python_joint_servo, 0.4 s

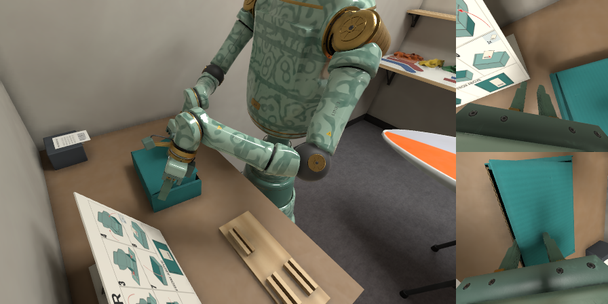R joints 36 4 -60 88 47 -108 -4, 449 12 881, 36 4 -93, 92 13 36, 44. L joints 35 27 -40 96 54 -102 47, 532 214 923, 42 5 -90, -34 -92 -21, 22. Torso joints 423. Base. Camera 585 665 1422, -36 -69 -62, -91 40 8
right.servo_j([0.624, 0.073, -1.042, 1.541, 0.821, -1.877, -0.067])
right.gripper.move(0.044)
left.servo_j([0.604, 0.474, -0.695, 1.671, 0.947, -1.788, 0.820])
left.gripper.move(0.022)
torso.move(0.423)
base.move(0.000, 0.000, 0.000)

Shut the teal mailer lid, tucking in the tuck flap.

right.servo_j([0.699, -0.041, -0.919, 1.295, 1.110, -2.065, -0.113])
right.gripper.move(0.041)
left.servo_j([0.606, 0.472, -0.695, 1.664, 0.947, -1.785, 0.816])
